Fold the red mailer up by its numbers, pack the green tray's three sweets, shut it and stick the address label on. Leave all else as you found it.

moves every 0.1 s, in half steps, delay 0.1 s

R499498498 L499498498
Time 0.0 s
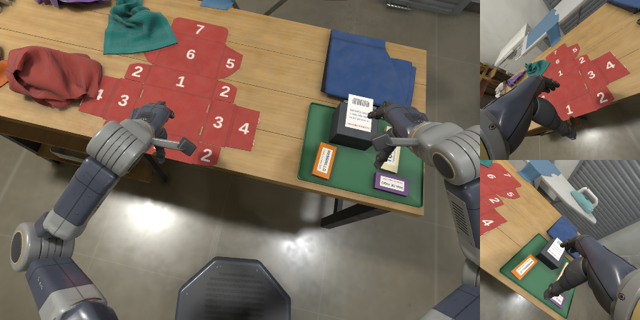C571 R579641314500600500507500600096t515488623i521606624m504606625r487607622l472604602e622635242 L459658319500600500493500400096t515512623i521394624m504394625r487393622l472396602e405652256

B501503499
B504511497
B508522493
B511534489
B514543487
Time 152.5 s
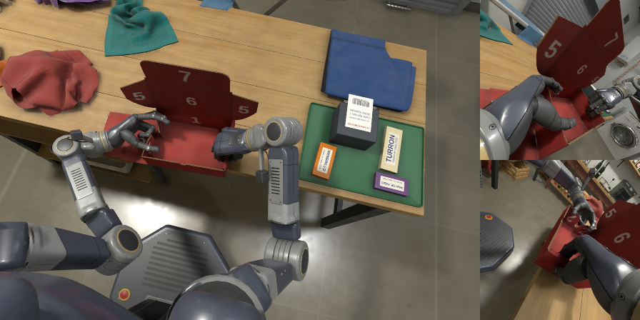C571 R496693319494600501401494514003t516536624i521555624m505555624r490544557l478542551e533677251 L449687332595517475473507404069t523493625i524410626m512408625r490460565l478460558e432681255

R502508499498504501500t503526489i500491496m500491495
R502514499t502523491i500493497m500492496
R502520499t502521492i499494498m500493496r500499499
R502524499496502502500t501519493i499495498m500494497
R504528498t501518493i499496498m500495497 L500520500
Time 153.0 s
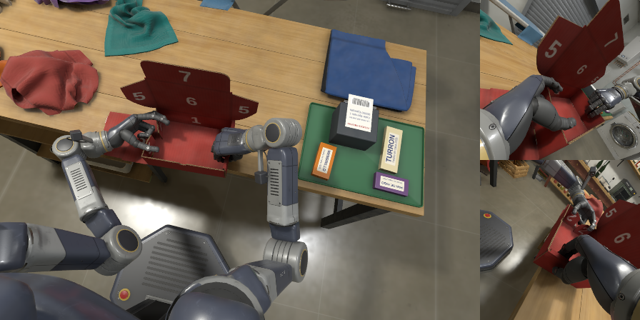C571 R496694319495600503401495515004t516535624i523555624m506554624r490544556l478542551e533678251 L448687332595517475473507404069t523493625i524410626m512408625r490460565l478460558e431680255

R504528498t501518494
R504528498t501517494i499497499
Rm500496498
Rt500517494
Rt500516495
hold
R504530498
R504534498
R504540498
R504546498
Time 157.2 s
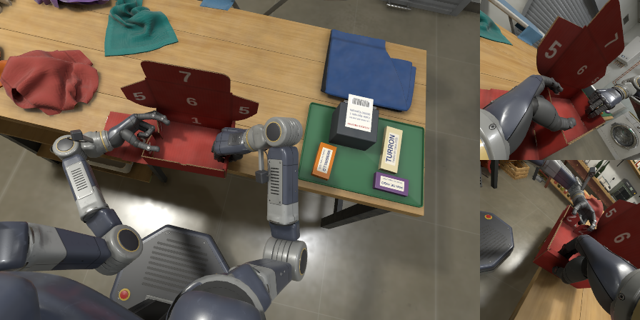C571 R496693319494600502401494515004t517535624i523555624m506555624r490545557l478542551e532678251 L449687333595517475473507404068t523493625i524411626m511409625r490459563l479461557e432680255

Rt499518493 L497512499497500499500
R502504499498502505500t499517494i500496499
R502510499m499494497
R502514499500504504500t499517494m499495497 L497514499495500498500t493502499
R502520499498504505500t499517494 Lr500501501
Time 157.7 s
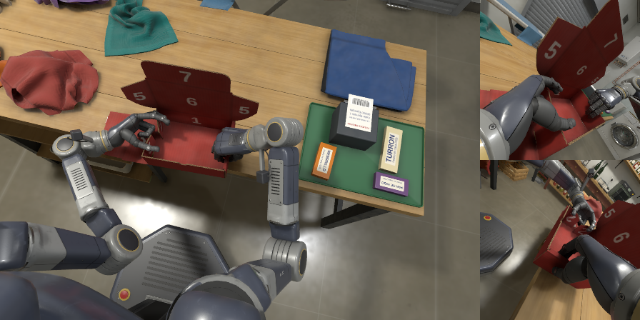C571 R496694319493600502401492515005t516535625i523555624m507554624r490545557l478542551e532678250 L449686332595517475473507404068t522494625i524411626m510410625r490459564l479461558e432680255

R502524499t499517494i499497499m499496498 L500514500i500499499
R502530499496502506500t500517494 Ll500500501
Li500499500
hold
R504530498495504503500
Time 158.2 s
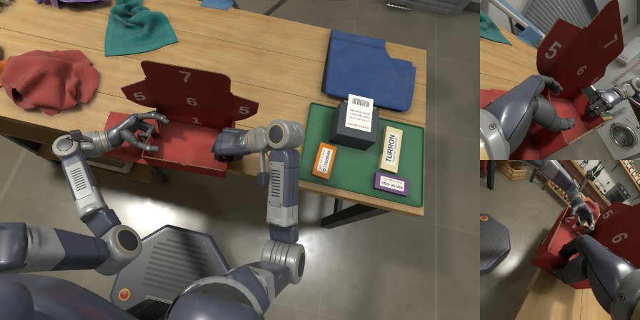C571 R495694319491599504402490515006t517533625i523554624m506554624r490544556l478542551e532679250 L449686332595517475473507404068t522492625i524410625m510409625r490460565l479461559e432680255

hold
hold
R504522498494502505500
R504514498
R504506500496502506500 L501510502
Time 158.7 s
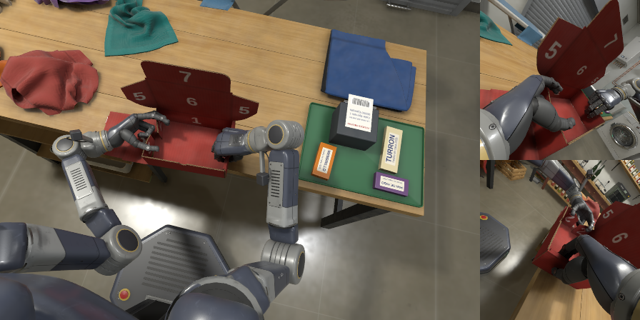C571 R496694319491600503402490515005t517533625i523554624m506554624r490545557l478542551e532679250 L449687332595517475473507404068t522493625i524410626m510409625r490460565l479461559e432681255

R504500500 L501508502497500499500
L498506501499500498500
R503500501 L498504501
L498504501
hold
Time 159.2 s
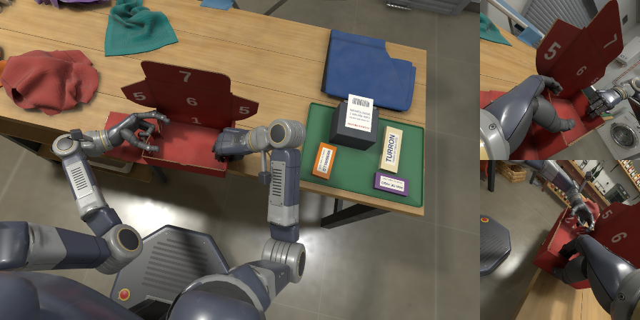C571 R496693319489599502402489515005t516534625i523555624m506554624r490545557l478542551e532679250 L449686333595517475473507404070t519495624i524410626m508411625r490460565l479461559e432681255

L497506499499500498500
hold
R502500499499502503500 Lt496502500
hold
Rt500512496i500498499m500497498
Rt500504499i500499500m500499500 L498506501
R500498500498502501500t500499500i500501500m500501500r500500501
R500498500497502493500t500498500i500502500m500502500r500500501e511490506 L498504501
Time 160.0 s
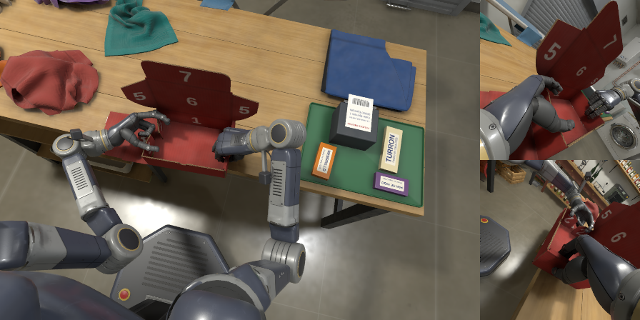C571 R496693319489599502402489516008t516533625i523556625m506556625r490545557l478542551e532679250 L449686333595517475473508404071t519496625i524410626m508411625r490460565l479461559e432680256

R498498501496502482500t500497500i500503500m500503500r500501500
R496500502494502478500r500500499 L498504501
R496500502494502478500m500500499
hold
R500500500500500496500i499499499
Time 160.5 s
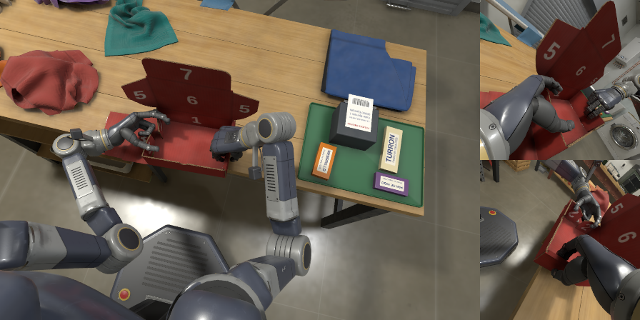C571 R496693319505600498402505517014t516530625i523560625m506560625r490545556l478542551e534675254 L449686333595517475474508404071t518496625i524410626m508410625r490460565l479461559e432680256

hold
Rt499507499i501501500m500501500r500495510l501497509
Rt499507500i501502501
Ri501502501
Rt500503499i500498499m500498499
R497504499t501511496i499493498m500493498r500501500l500501498
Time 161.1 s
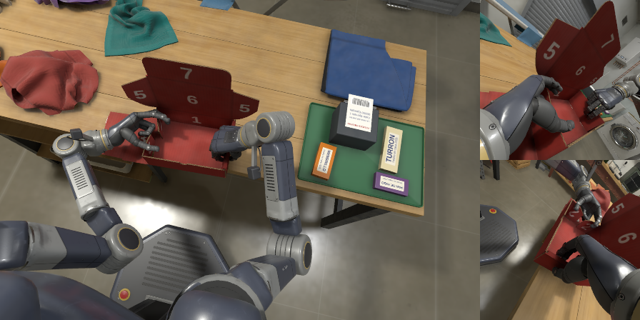C571 R496693319505600499402505517012t515535625i524562626m506562625r490539564l479538560e534675254 L449686333595517475474508404071t518496625i524410626m508410625r490460565l479461559e432680256

Rt502518492i498489496m500489495r500501498l501500497
R499504498498500505500t502521491i498490496m500489495r500500497l501501497
R501502497500500515500t502521491i499492497r500501497l501501497
R502502499503500521500m499494498
R504502498504500522500i499494498r500501497l500500498
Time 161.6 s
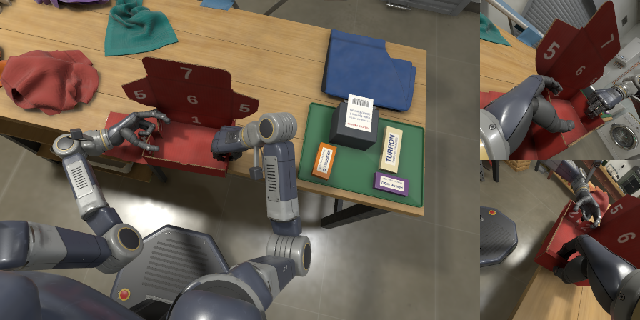C571 R497693319499600500401499517004t516537623i523557624m507557623r490542560l479540556e534677252 L449686333595517475474508404071t518496625i524410626m508410625r490460565l479461559e432680256

R501502497502502519500t502520492m499493497l500500498
R499502498501502511500i499493497r500501498l500500498
hold
Rm500492496r500500498l500501498
hold
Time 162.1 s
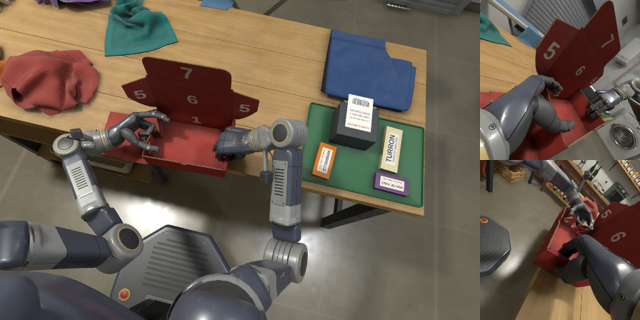C571 R497693319489599502402489517004t516538623i524557624m506557624r490544557l478541552e532678250 L449686333595517475474508404071t518496625i524410626m508410625r490460565l479461559e432680256

hold
R497506499t502518493i498493498l500501499
R497512499498500501500t502517494i498494498m499493497r500500499
R496518500t502516494m499494497
R496524500
R496530500t501516494i500495498
R495534498496500500500m500495498
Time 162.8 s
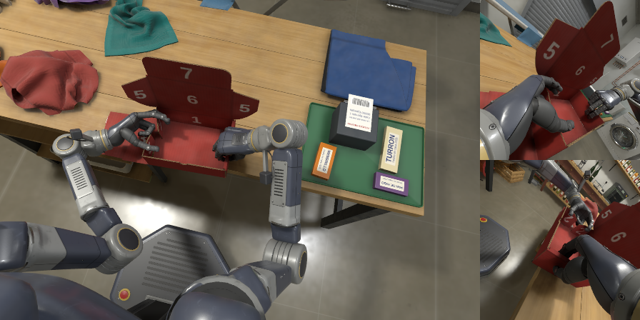C571 R497693320489599503402489516004t516537623i523557624m506557624r490544556l478542551e532678250 L449686333595517475474508404071t518496625i524410626m508410625r490460565l479461559e432680256

Rt501515495
Ri499496499
R497532497
hold
hold
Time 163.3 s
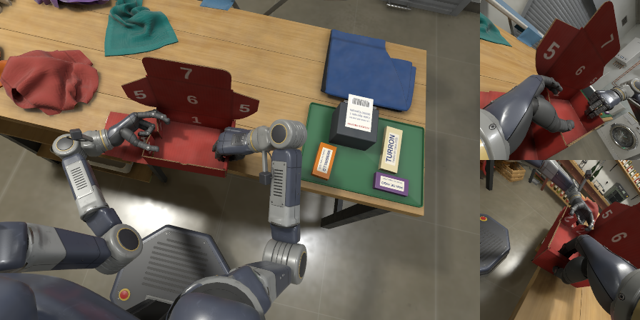C571 R497694320490599503402489516005t516537623i523557624m506557624r490544556l478542551e532678250 L449686333595517475474508404071t518496625i524410626m508410625r490460565l479461559e432680256

R496532500t502525490i498491497m499491496r500499501 L494460501t497487500i500511500m498511500
Rt504534483i498486494m499486493 L482422499t498473497i499518499m498517498r500499498l500500498e491506509
Rt504535482r500499500 L449430495t502461492i498522497m499522496r500500497e449530504
L422462489500500500500t499507500i500496500m500496501r500500502l500500501e412546496
L439484493505498502500r500500502e428534491
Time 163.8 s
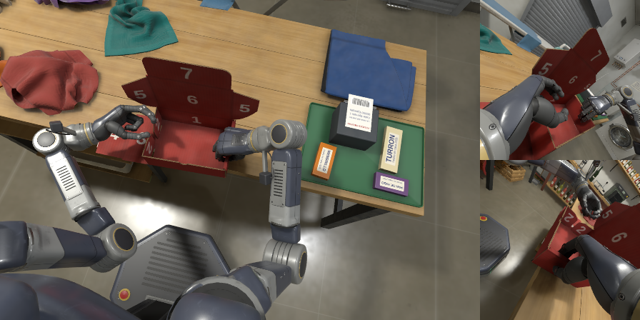C571 R497694320490599504402489516003t516537623i524556624m506556624r490544556l478542551e532678250 L439673331595517475474508404024t517467621i522428624m506428623r490460563l479461557e422686256

Rm499486493 Lt498524503r500500502e468512493
L499500503m500496500r500500501
L501502502500500500500
hold
R499500503500500500500
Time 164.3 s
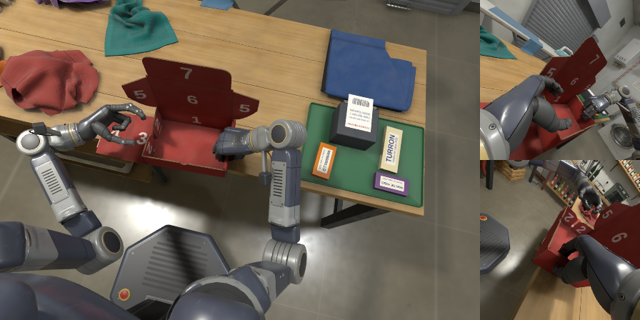C571 R497694320490599504402490516003t516537623i524556624m509556624r490544556l478542551e532678250 L436672331595519476474510404060t515491624i524416626m506416625r490460566l479461559e418687255

hold
R498504501
hold
Ri496485493m496485491
hold
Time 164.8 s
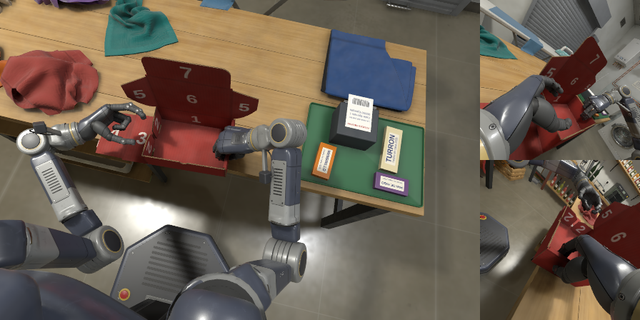C571 R497693320490599504402490516003t517538623i524557624m510557624r490543556l478542551e532678250 L436672331595519476474510404060t515491624i524416626m506416625r490460566l479461559e418687255

R497514495496500502500 L495500498501498502500
R496528491494500501500 L488498497503496505500
R495532489494500501500 L487498500511494510500
R496532491 L490500502521492517500
R496532491 L495500503527492521500
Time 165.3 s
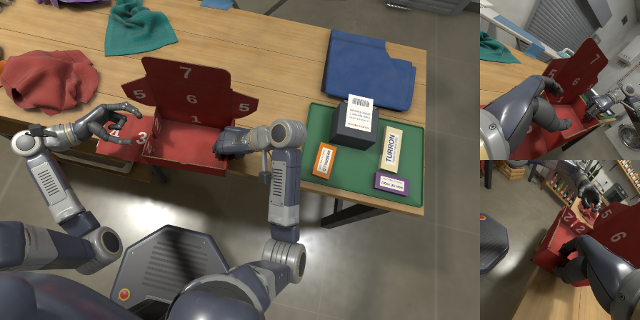C571 R497694320490599504402489516003t517538623i524556624m510556624r490544555l478542551e532678250 L433672332594528483478516404060t515491624i524416626m506416625r490460566l479461559e418687254

L496500502530492522500
L497500503529490520500
L499500503527490521500
L499502503528490522500
L497502503530490522500
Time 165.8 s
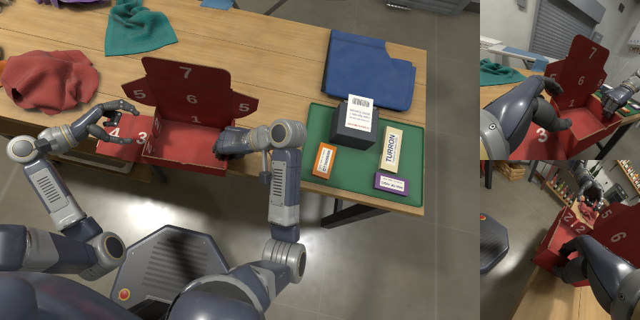C571 R497694320490599505402489516003t517538623i524556624m510556624r490544555l478542551e532679250 L432673333587549501481537409060t515491624i524416626m506416625r490460566l479461559e422686251

L497502503529490520500
L499502503527490521500
L499502503527492521500
L499502503530492522500
L499502503530490522500
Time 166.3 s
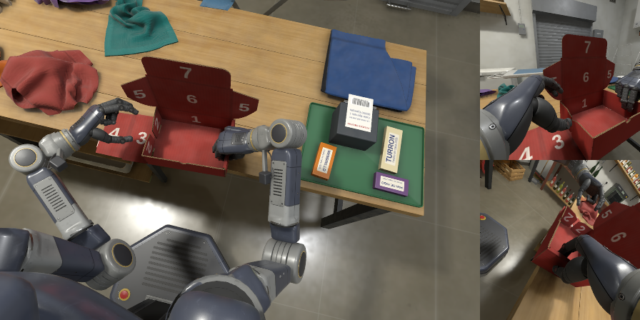C571 R497694320490599505402489516003t517538623i524556624m510556624r490544555l478542551e532679250 L431675335575562524479556420060t515491624i524416626m506416625r490460566l479461559e429681246

L499502503527490521500
L499504503527492521500
L499504503530492522500
L500504504530490522500e540466486
L500504504529490520500
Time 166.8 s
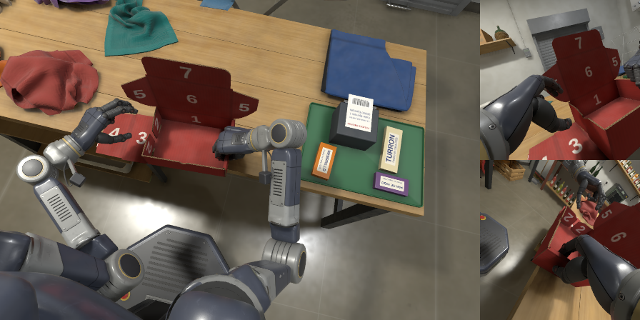C571 R497694320490599504402489516003t517538623i524556624m509556624r490544555l478542551e532679250 L430676337557565550472572437060t515491624i524416626m506416625r490460566l479461559e438675240

L500504504527490521500e537466490
L502506504527490521500e538464496
L501504517523492516500
L503502536513496509500e499504518
L502502547e486518531
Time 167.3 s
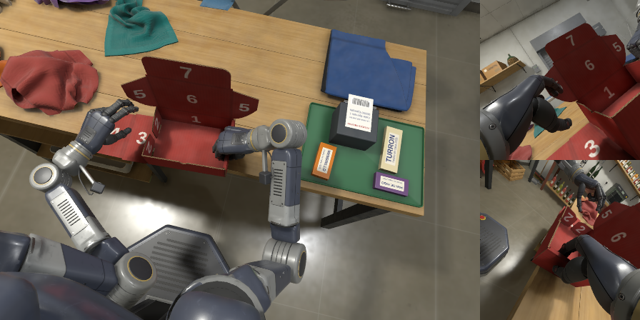C571 R497694320490599505402489516003t517538623i524556624m509556624r490544555l478542551e532679250 L430677342545562565466579449060t515491624i524416626m506416625r490460566l479461559e444669240

L500502553501500502500e480526538
L499502555
L499504555
L505510555
L511516552
